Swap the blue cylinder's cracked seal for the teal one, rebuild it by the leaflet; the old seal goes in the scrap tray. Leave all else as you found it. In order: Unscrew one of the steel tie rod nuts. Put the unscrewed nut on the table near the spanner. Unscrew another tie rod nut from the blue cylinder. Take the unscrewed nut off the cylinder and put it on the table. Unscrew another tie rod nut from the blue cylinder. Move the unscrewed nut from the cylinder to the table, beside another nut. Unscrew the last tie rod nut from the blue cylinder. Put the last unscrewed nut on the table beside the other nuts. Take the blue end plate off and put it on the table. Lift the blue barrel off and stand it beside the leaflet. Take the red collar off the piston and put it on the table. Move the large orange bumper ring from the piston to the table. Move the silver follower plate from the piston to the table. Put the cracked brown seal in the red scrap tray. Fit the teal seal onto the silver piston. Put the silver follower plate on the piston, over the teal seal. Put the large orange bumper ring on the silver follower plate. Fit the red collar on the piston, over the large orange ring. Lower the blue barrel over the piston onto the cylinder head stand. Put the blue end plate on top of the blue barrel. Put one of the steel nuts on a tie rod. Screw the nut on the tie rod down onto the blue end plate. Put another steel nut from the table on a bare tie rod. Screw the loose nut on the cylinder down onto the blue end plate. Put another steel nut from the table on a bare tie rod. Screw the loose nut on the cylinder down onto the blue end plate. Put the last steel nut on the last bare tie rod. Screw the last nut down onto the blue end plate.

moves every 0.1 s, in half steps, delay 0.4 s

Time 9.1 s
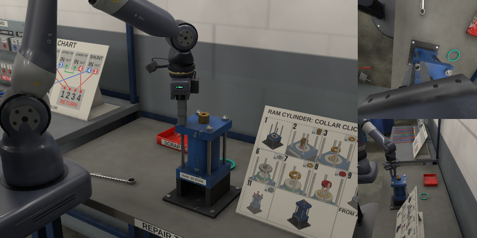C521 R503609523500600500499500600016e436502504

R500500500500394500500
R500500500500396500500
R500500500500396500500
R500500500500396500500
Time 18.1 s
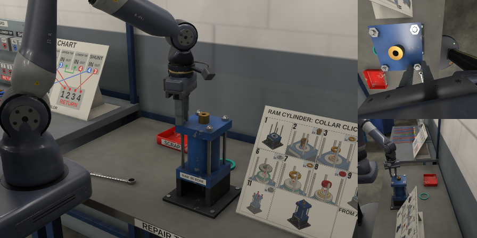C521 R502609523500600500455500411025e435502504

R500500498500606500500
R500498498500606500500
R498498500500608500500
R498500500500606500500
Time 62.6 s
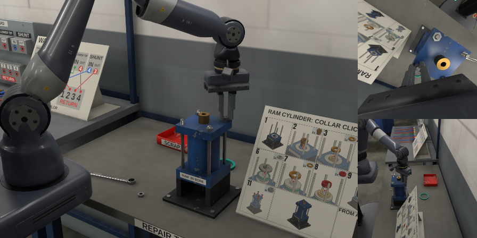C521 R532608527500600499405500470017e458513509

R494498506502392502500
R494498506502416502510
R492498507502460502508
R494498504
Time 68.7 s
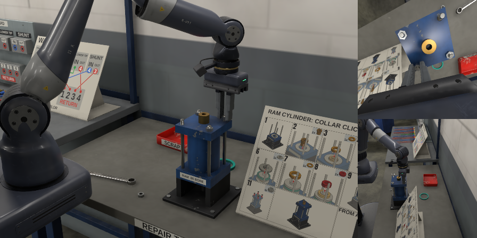C521 R531608527499600499412500548017e458513509

R499498510504392500500
R497498510502392500500
R497498510502392500500
R495498508502392502500
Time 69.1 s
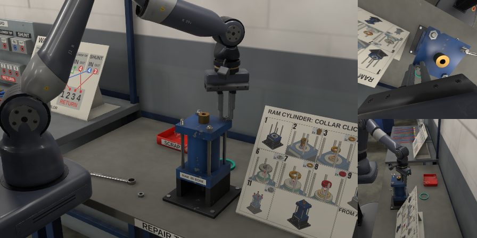C521 R532608527500600499402500480017e458513509

R495498508502394502500
R495498508502392502500
R492498507502418502510
R492498507502458502508
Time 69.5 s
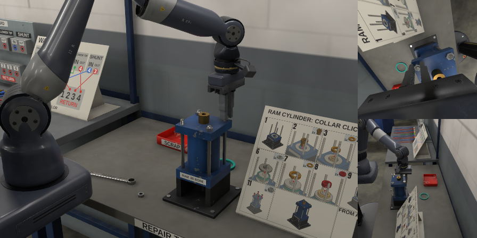C521 R532608528501600499456499410017e458513509

hold
hold
R500500500500526500500
R500500498500568500500
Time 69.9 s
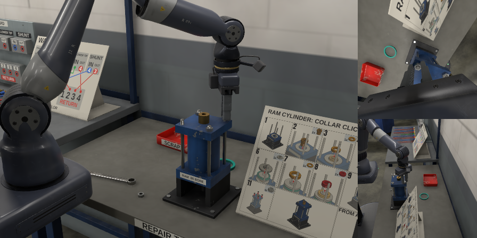C521 R532608529500600500511500401024e457513509

R498500498500596500500
R498498498500608500500
R498498500500606500500
R500498500500608500500
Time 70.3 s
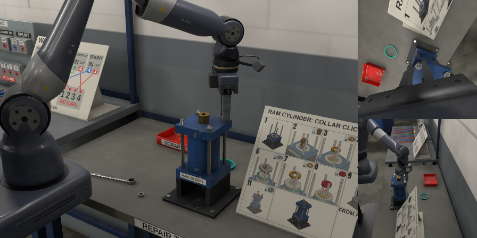C521 R532608529500600500499500400025e457513509

R500500500500606500500
R498500500500608500500
R498500498500606500500
R498498498500606500500
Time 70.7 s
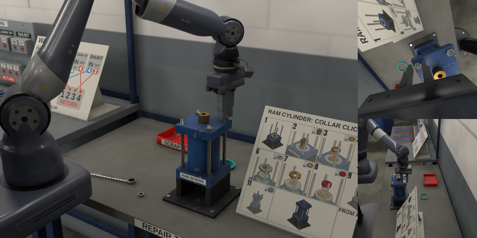C521 R532608529500600500428500430025e457513509

R500498500500606500500
R500498500500608500500
R498500500500608500500
R498500498500608500500
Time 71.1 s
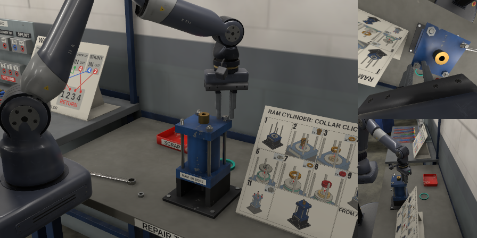C521 R532608529500600500400500504025e457513509

R498498498500608500500
R498498498500606500500
R498498500500606500500
R500500500500608500500
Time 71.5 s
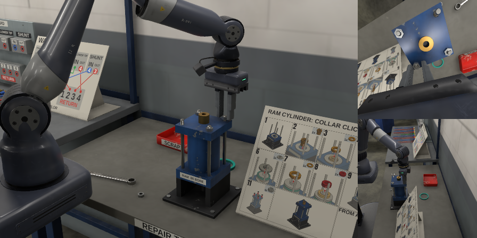C521 R532608529500600500434500575025e458513509

R500500500500606500500
R498500498500606498500
R498498500500606498500
R498498500502608500500
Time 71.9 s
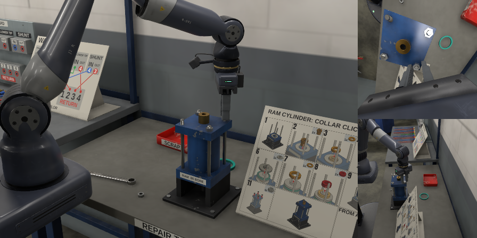C521 R532608529500600500509500600025e457513509

R500498500502608500500
R500500498500606500500
R498500500500606500500
R498500500500608500500
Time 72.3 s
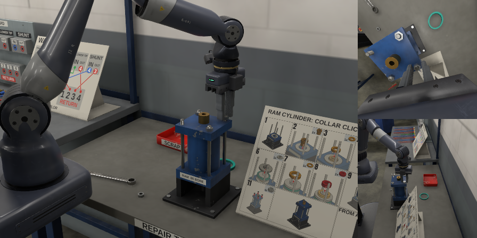C521 R532608529500600500578500563025e457513509

R498498500500582500500
R500498498500540500500
hold
hold
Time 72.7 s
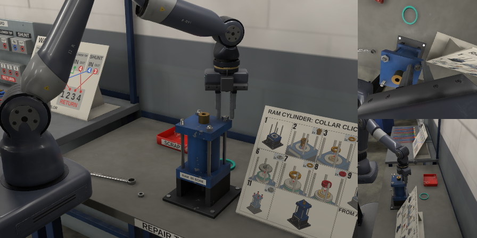C521 R532608529500600500599500488025e458513509

hold
hold
R498500500500500500487
hold
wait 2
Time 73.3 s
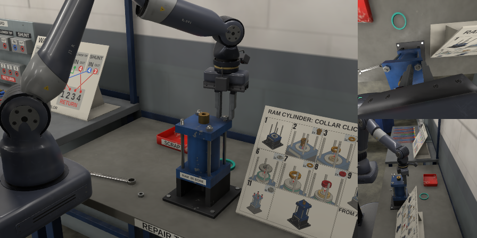C521 R532608529500600500592500461025e458513509

R496498500500476500500
R496498500500432500500
R496498500500402500500
R498498500500390500500
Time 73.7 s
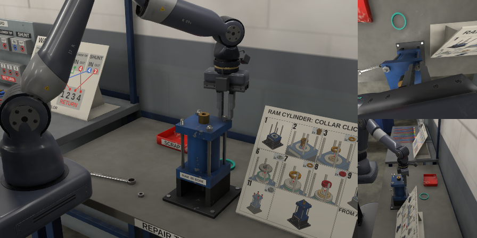C521 R532608529500600500592500461017e458513509

R498498500500390500500
R500498500500390500500
R500498500500390500500
R502496500500392500500
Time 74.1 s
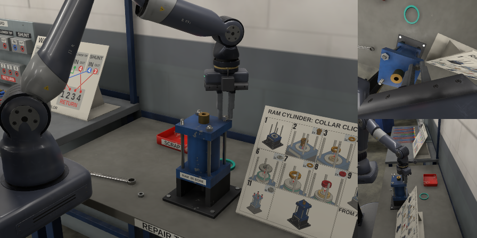C521 R532608529500600500599500514017e457513509

R502496502500392500500
R502496502502390498500
R502496504502392498500
R502496504500390498500
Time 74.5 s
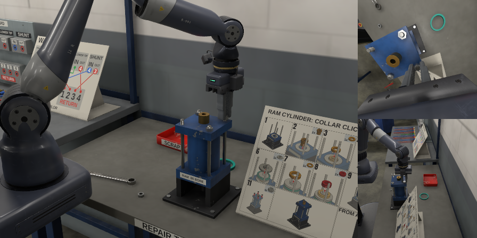C521 R531608528500600500557500582017e457513509

R502496506500390500500
R502496506502392500500
R502496506502390500500
R503496508502390498500
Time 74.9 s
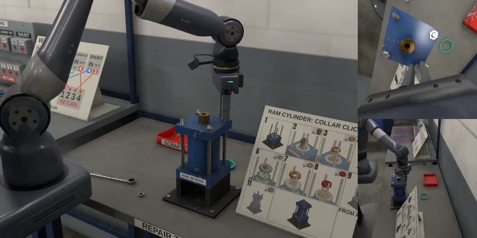C521 R531608528500600499478500598017e457513509

R501496508502392498500
R501496508502390500500
R501494510502390500500
R499494510504390500500
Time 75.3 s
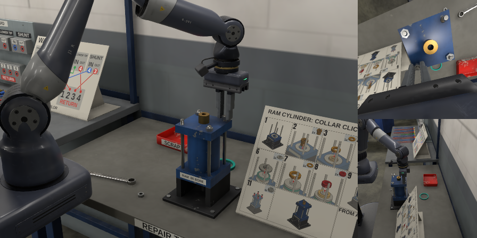C521 R531608528499600499414500551017e457513509

R499494510504390500500
R497494508502390500500
R497494508502414500500
R495494508502458500500
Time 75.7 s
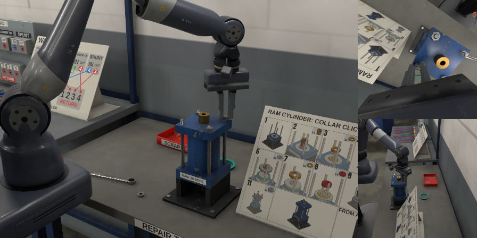C521 R532608528500600499404500471017e457513509

hold
hold
hold
hold
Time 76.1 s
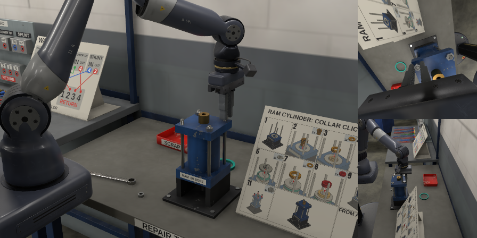C521 R532608528501600499444499417017e457513509

R498498500500500500500
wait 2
R496498502
R498498500500500500500
hold
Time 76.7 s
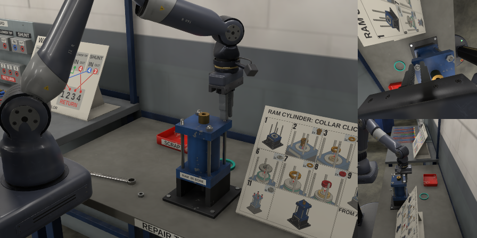C521 R532608528501600499446499416017e457513509

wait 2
R498498500500500500510
R498498500500500500508
hold
R500500498
R500500500502512500500
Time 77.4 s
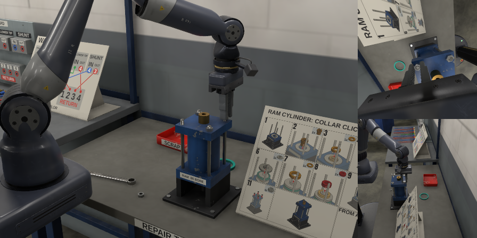C521 R532608528501600499446499416017e457513509

R496498502502550502500
R494496504502586502500
R496496504502602500500
R498498502500606500500
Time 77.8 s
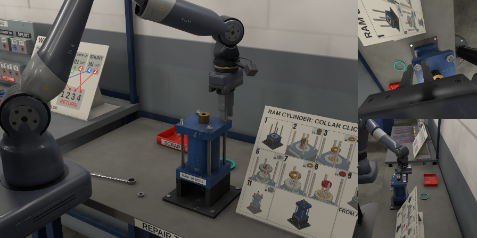C521 R532608528501600499445500416025e457513509

R498500500500604500500
R500500500500604500500
R500500498500606500500
R498500498500606500500
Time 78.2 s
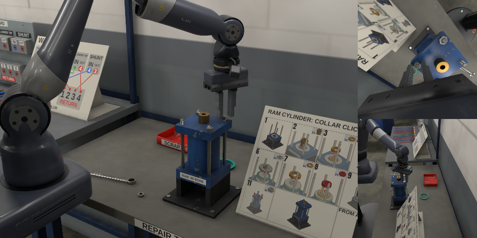C521 R532607529500600500406500465025e457512509

R498500498500602500500
R498498500500602500500
R500500500502604500500
R500500500502604500500
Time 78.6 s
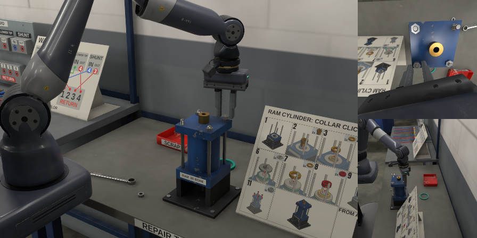C521 R532607529500600500409500542025e457513509

R498500498500606500500
R498500500500604500500
R498498500500602500500
R500498500500594500500
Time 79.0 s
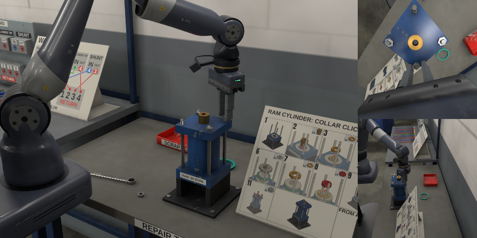C521 R532608529500600500465500594025e457513509

R500500500500558500500
R498500498
hold
hold
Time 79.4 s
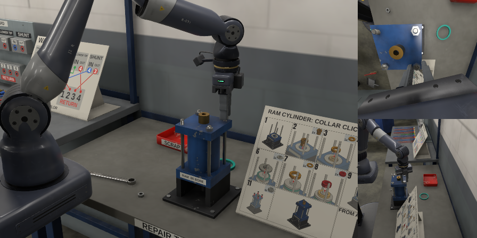C521 R532608529500600500541500591025e457513509

hold
R500500500500500500488
hold
hold
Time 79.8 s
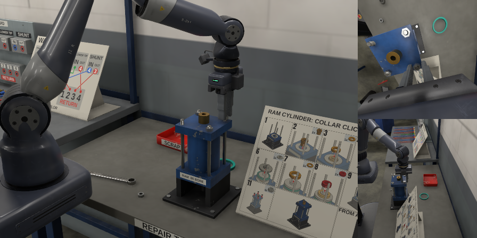C521 R532608529500600500555500584025e457513509

hold
R500498502502490498500
R500498502502452498495
R500498502500414500500
R500498502500398500500
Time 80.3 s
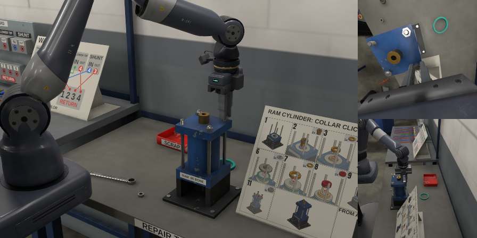C521 R531608528500600499555501584017e457513509

R500498504500394500500
R502498504502394500500
R500496504502394500500
R500496504502394498500
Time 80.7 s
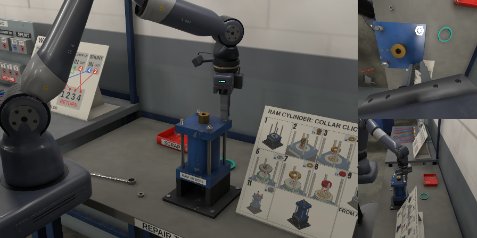C521 R531608528500600499515501599017e457513509

R500498504500392498500
R500498504500394500500
R500498506502396500500
R500496506502394500500
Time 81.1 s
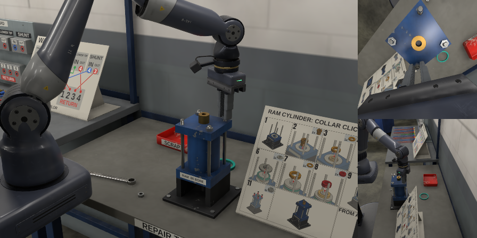C521 R531607528500600500441500581017e457513509

R500496506502394500500
R498496506502394500500
R498498504502396500500
R498498504502394500500
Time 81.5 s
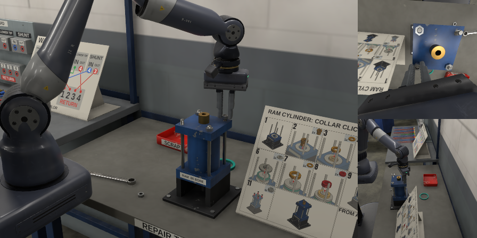C521 R532607528500600499400500506017e457513509

R498498504500404500500
R498498504500442500500
R498498504502480500500
hold
